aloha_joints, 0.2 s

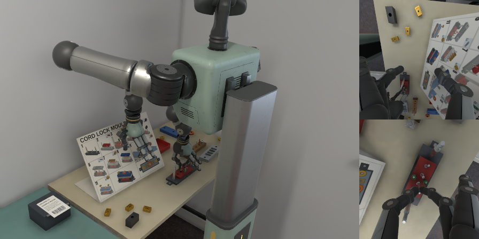R joints 72 14 -130 117 -71 -38 -19, 280 -142 77, 10 -18 -98, -81 -58 3, 0, tips 0 -9 145, 23 87 141, 0 8 146, -23 87 141. L joints 100 28 -123 133 -62 -12 16, 337 130 232, 0 -1 -100, 99 11 0, 66, tips 0 43 145, 23 -102 129, 0 -41 147, -23 -98 133. Torso joints 924. Base. Camera -629 968 1018, 58 -68 -44, -73 -68 8
[1.743, 0.483, -2.155, 2.318, -1.083, -0.217, 0.279, 0.52, 0.000, 0.043, 0.145, 0.023, -0.102, 0.129, 0.000, -0.041, 0.147, -0.023, -0.098, 0.133, 1.256, 0.242, -2.263, 2.040, -1.233, -0.663, -0.325, 0.00, 0.000, -0.009, 0.145, 0.023, 0.087, 0.141, 0.000, 0.008, 0.146, -0.023, 0.087, 0.141, 0.924, 0.000, 0.000, 0.000]

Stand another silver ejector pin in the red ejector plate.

[1.743, 0.483, -2.155, 2.317, -1.083, -0.217, 0.279, 0.53, 0.000, 0.044, 0.145, 0.023, -0.102, 0.129, 0.000, -0.041, 0.147, -0.023, -0.102, 0.129, 1.248, 0.232, -2.265, 2.028, -1.237, -0.666, -0.320, 0.00, 0.000, 0.001, 0.140, 0.023, 0.087, 0.141, 0.000, -0.009, 0.138, -0.023, 0.087, 0.141, 0.924, 0.000, 0.000, 0.000]
